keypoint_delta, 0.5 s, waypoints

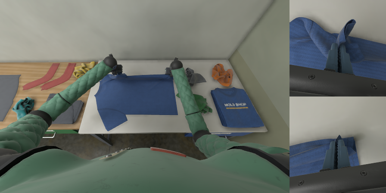R 223 774 704, 0 89 46, 100 0 -1, 3. L -225 722 681, 0 89 46, 100 0 0, 3. Base. Head 0 58. Camera 1674, 0 85 52, 100 0 0

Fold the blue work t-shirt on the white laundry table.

R500526467505493512496493513 L500546446494492513503492513 B500500500 E500500
